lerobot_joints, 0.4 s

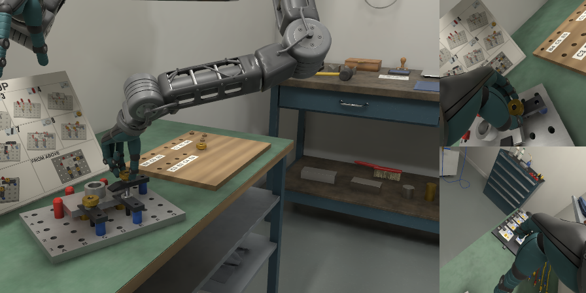R joints 47 7 -38 89 12 -93 37, 635 -48 371, 0 0 -100, 100 0 0, 96, tips 15 -12 123, 21 106 124, 4 106 125, -13 107 122. L joints 37 23 -76 88 76 -63 -68, 337 -29 81, 0 2 -100, 51 86 1, 29, tips 15 -24 124, 24 -69 125, 6 -68 125, -10 -40 65. Torso joints 553. Base. Camera 1220 391 471, -92 -21 -32, -22 97 1
{"right_j1.pos": 47.3, "right_j2.pos": 7.2, "right_j3.pos": -37.6, "right_j4.pos": 89.0, "right_j5.pos": 12.0, "right_j6.pos": -92.8, "right_j7.pos": 37.1, "right_grip.pos": 100, "right_thumb_x.pos": 14.9, "right_thumb_y.pos": -12.0, "right_thumb_z.pos": 123.1, "right_index_x.pos": 21.1, "right_index_y.pos": 105.7, "right_index_z.pos": 124.2, "right_middle_x.pos": 4.0, "right_middle_y.pos": 106.3, "right_middle_z.pos": 125.3, "right_ring_x.pos": -12.5, "right_ring_y.pos": 106.7, "right_ring_z.pos": 121.6, "left_j1.pos": 37.0, "left_j2.pos": 22.9, "left_j3.pos": -76.1, "left_j4.pos": 88.1, "left_j5.pos": 76.3, "left_j6.pos": -62.9, "left_j7.pos": -68.1, "left_grip.pos": 30, "left_thumb_x.pos": 14.9, "left_thumb_y.pos": -24.4, "left_thumb_z.pos": 124.3, "left_index_x.pos": 24.1, "left_index_y.pos": -68.9, "left_index_z.pos": 125.5, "left_middle_x.pos": 6.4, "left_middle_y.pos": -68.5, "left_middle_z.pos": 125.2, "left_ring_x.pos": -10.0, "left_ring_y.pos": -40.3, "left_ring_z.pos": 64.9, "t1.pos": 553.0, "forward.pos": 0.0, "left.pos": 0.0, "turn_left.pos": 0.0}

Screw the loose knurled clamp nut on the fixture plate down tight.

{"right_j1.pos": 47.3, "right_j2.pos": 7.3, "right_j3.pos": -37.6, "right_j4.pos": 89.0, "right_j5.pos": 12.0, "right_j6.pos": -92.8, "right_j7.pos": 37.0, "right_grip.pos": 100, "right_thumb_x.pos": 14.9, "right_thumb_y.pos": -12.0, "right_thumb_z.pos": 123.1, "right_index_x.pos": 21.1, "right_index_y.pos": 105.6, "right_index_z.pos": 124.3, "right_middle_x.pos": 3.9, "right_middle_y.pos": 106.3, "right_middle_z.pos": 125.3, "right_ring_x.pos": -12.6, "right_ring_y.pos": 106.7, "right_ring_z.pos": 121.6, "left_j1.pos": 36.1, "left_j2.pos": 24.1, "left_j3.pos": -75.9, "left_j4.pos": 90.1, "left_j5.pos": 74.2, "left_j6.pos": -59.7, "left_j7.pos": -62.8, "left_grip.pos": 11, "left_thumb_x.pos": 16.2, "left_thumb_y.pos": -38.7, "left_thumb_z.pos": 121.5, "left_index_x.pos": 23.0, "left_index_y.pos": -62.1, "left_index_z.pos": 124.2, "left_middle_x.pos": 6.4, "left_middle_y.pos": -61.9, "left_middle_z.pos": 123.4, "left_ring_x.pos": -10.0, "left_ring_y.pos": -40.3, "left_ring_z.pos": 63.0, "t1.pos": 553.0, "forward.pos": -0.1, "left.pos": 0.0, "turn_left.pos": 0.0}
